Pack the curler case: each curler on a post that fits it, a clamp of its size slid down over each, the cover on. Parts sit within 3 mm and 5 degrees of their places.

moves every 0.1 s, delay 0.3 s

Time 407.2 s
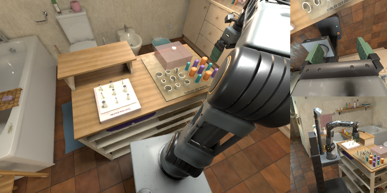C555 R580577353501600500598499521094e538535280

hold
B498500496
B494500487
B488500474
R501500499 B481501461
B476501450
B472502442
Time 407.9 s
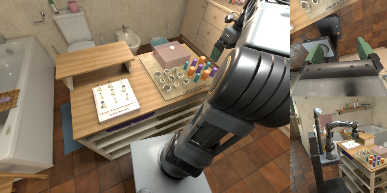C555 R580577353501600500598499521094e538535280

R500500500 B468502435
B465502430
R501499499 B463502427
B463503424
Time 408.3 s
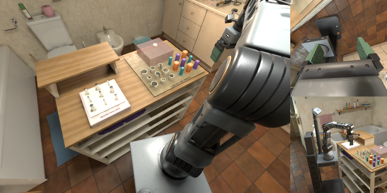C555 R580577353501600500598499521094e538535280

B464503425
B466502430
B468502438
B472502443
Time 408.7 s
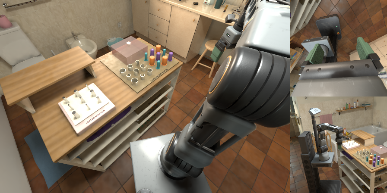C555 R580577353501600500598499521094e538535280

B476501452
R499500501 B482501465
B488501477
R499501501 B494500488
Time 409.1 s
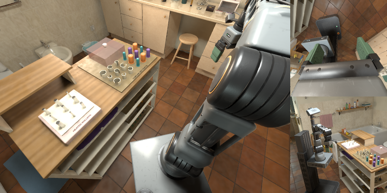C555 R580577353501600500598499521094e538535280

R498501501 B502500491
R499500501 B512500481
B523500464
B531499448
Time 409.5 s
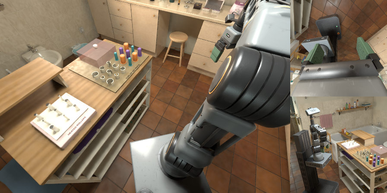C555 R580577353501600500598499521094e538535280

R501500501 B538498436
R501500500 B542498430
B543497430
B540497433
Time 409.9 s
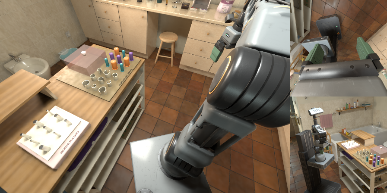C555 R580577353501600500598499521094e538535280

B536498441
B529499455
B520499468
B510499485
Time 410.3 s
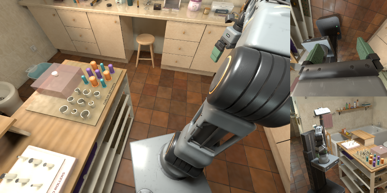C555 R580577353501600500598499521094e538535280

R499499499 B503500501
B502500513
B504500521
B506500528
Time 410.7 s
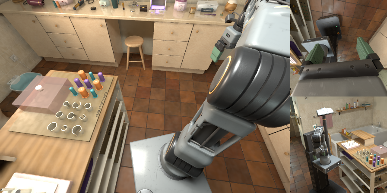C555 R580577353501600500598499521094e538535280

B508500536
B510500544
B512500551
R499500500 B514500556
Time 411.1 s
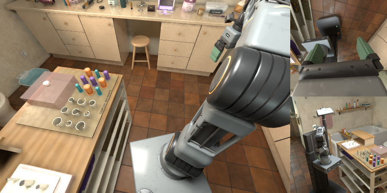C555 R580577353501600500598499521094e538535280

B515501562
B516501568
B517501573
R500500501 B518501576
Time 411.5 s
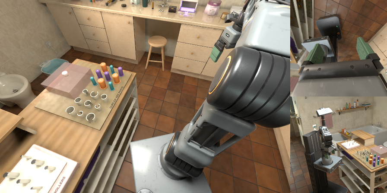C555 R579577353501600500598499521094e538535280

B519501579
B520501581
R499500500 B520501583
B520501583
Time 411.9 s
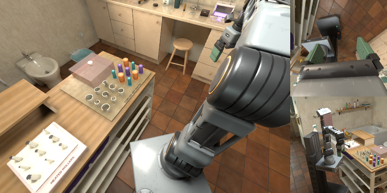C555 R580577353501600500598499521094e539535279

B519502583
B519502581
B519502578
B518501573
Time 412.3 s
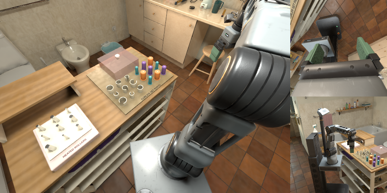C555 R579577353501600500598499521094e538535280

B517501570
B516501565
B514501560
R501500500 B512501553
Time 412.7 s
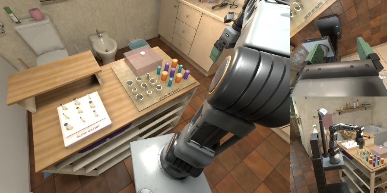C555 R579577353501600500598499521094e539535279

R501500499 B511501546
B510501538
B508501530
B505501522
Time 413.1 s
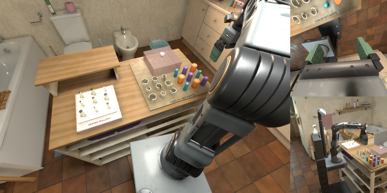C555 R580577353501600500598499521094e538535280

R501500499 B503500514
hold
hold
hold
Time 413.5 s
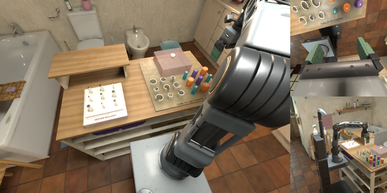C555 R580577353501600500598499521094e538535280

hold
hold
R509509506500500500460
R518519513500500500460
R525527518500499500460
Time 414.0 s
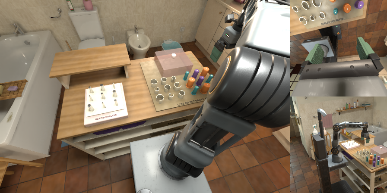C555 R580577353501600500598499521094e538535280

R527531519
R527534519
R526536519500500500460
R525538518500499500463
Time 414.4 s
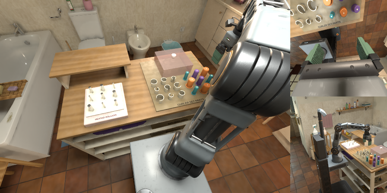C555 R586584358500600500598500521094e542537286

R523540516
R520542514
R517543512
R513544510
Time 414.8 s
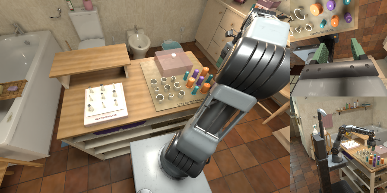C555 R598600366500600500597500522061e551541297

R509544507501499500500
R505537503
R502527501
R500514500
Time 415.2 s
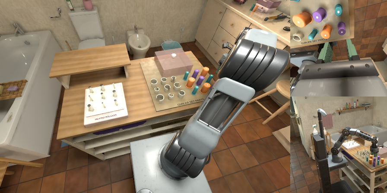C555 R606621372500600500597500523042e559549307

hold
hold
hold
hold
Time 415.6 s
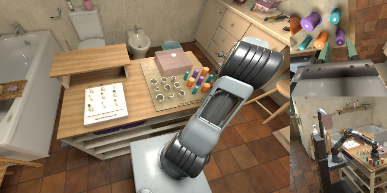C555 R607631373500600500597500523042e561551309

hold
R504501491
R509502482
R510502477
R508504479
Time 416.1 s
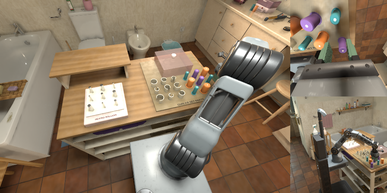C555 R607631373500600500597500523042e561550309

R505512487
R502521496
R500525500
R500522500
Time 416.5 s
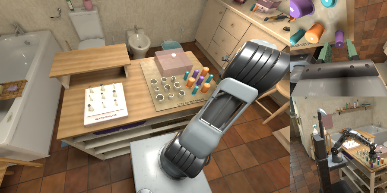C555 R611632364500600501597500524042e561548304

R500513500
hold
hold
hold
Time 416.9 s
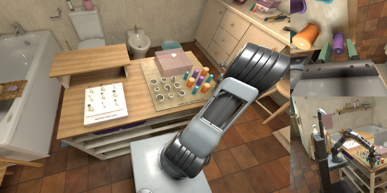C555 R611643363500600500597500524042e564551307

R500500500500500500460
R500500500500500500460
R500500500500500500460
hold
R500500500500500500464
hold
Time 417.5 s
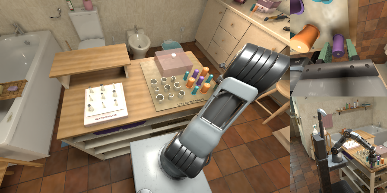C555 R611643363500600500597500524041e564551307

R500497500
R500484500
R498468500
R489457500
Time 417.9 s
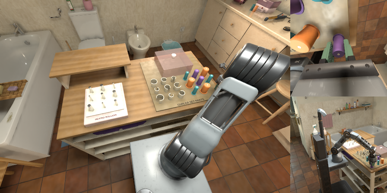C555 R611643363500600500597500524030e564551307

R478456500
R465464500
R455474500
R449483499
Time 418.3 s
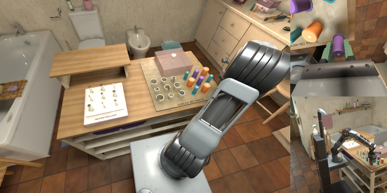C555 R608628363500600501597500524030e557545301

R447489499
R446494499
R445497499499500501500
R445498499
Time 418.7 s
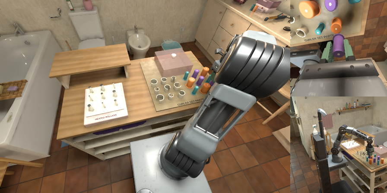C555 R591618363501600501597499523030e548540295

R445498500
R444498500
R444499499
R445499499
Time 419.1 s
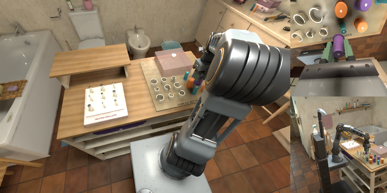C555 R564616362500600500597500524030e538536287

R445499499
R445498500
R445498500
R445499500
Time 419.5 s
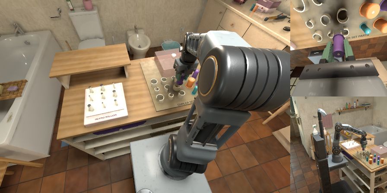C555 R540615362500600500597500524030e533536283

R444499499500500500500
R444499499
R444499500
R445499500
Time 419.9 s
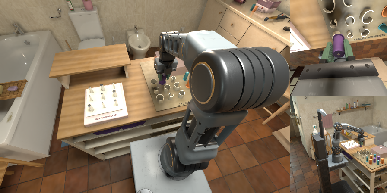C555 R519615362500600500597500524030e531536283

R445499500
R444499500
R444499500
R444499500
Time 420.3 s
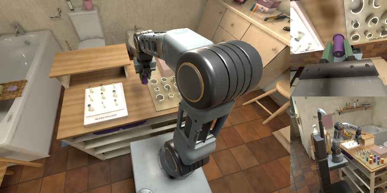C555 R492614361501600500597499524030e524537289

R444499500
R444500500
R444500500
R445500499
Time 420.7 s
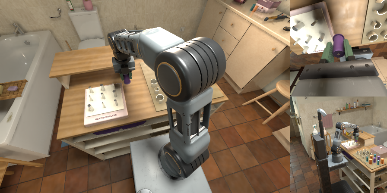C555 R468613361501600500597499523030e514541296

R445500500
R444502500
R446504500
R456507500
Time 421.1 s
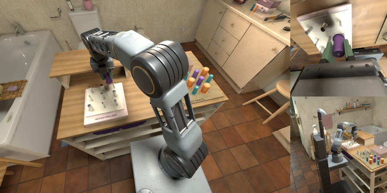C555 R444612361500600500597499523030e500549302

R469509500
R484507500
R495503500
hold
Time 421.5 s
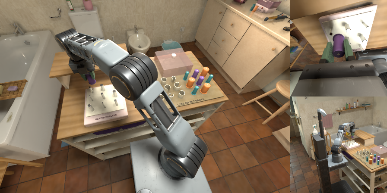C555 R424614361500600500597500523030e488561307

hold
R498511499
R496521497
R496522497
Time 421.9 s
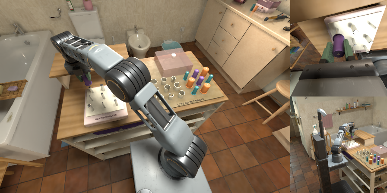C555 R421615361500600500597500523030e487561308

R499517499
R501522500
R500529501
R500527500
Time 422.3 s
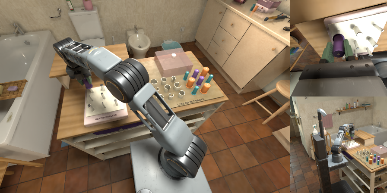C555 R420623360500600500597500523030e485563308

R501518500
R500509500
hold
R500502500
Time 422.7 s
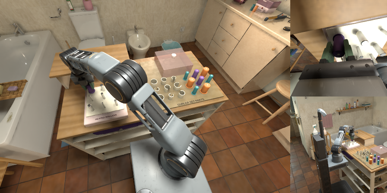C555 R420634360500600500597500523030e484565309

hold
R500502500499500500521
hold
hold
hold
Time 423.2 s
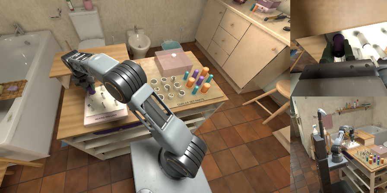C555 R419634360500600500597500523030e484565309

hold
hold
R500497500
R500484500
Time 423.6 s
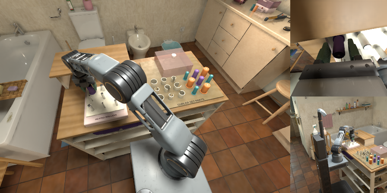C555 R419635360500600500597500523051e484565309

R501469501
R507460501
R516460501
R532473501
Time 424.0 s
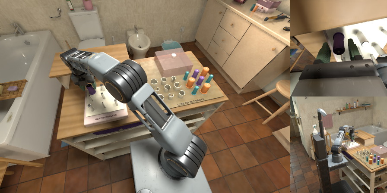C555 R420628360500600500597500523051e485564308

R546488502
R553498503
R554502503
R554503502
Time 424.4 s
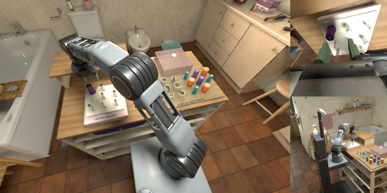C555 R433616361500600500597500523051e495553305

R553503502
R553504502
R553504503
R553504503
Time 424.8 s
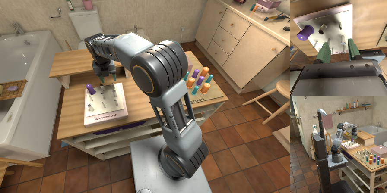C555 R456618361499600500597501523051e509544299

R553504502
R553503502
R553503503
R553504503
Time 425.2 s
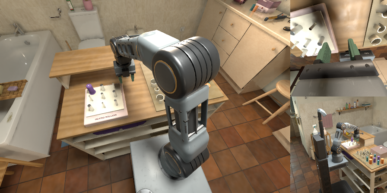C555 R477619362499600500597501524051e517540296

R553504503
R553503503
R553503503
R553504503
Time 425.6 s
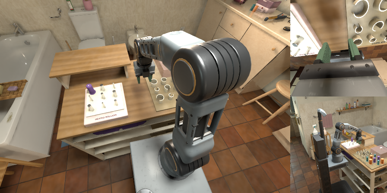C555 R503621363499600500597501524051e527537290

R554504503
R554504503
R553504503
R553504504
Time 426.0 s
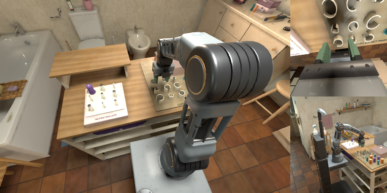C555 R523623364499600500597501524051e530537288

R553504504
R554504504
R554504504
R554505503501500500500
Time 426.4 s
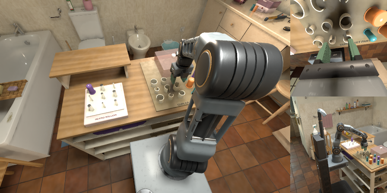C555 R550625365500600500597500524051e536537291

R553506503
R553507504
R551509504
R541512503
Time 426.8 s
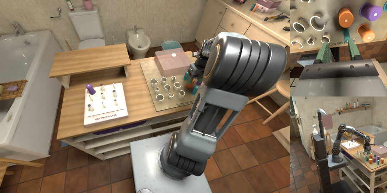C555 R570626366499600500597501524051e542539295

R528513502
R514509502
hold
hold
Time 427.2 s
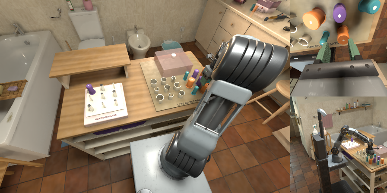C555 R590631367499600500597501524051e552544302

hold
hold
hold
R500500501
hold
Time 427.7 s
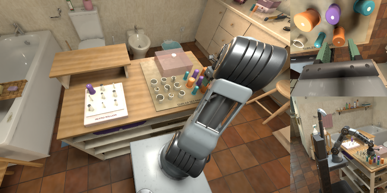C555 R592632367500600500597500524051e552544303

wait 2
R500512500
R499523500
R499525500
R500520500
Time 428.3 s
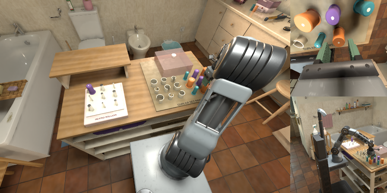C555 R592633368500600500597500524051e553545304

R500512500
hold
R500500500
hold
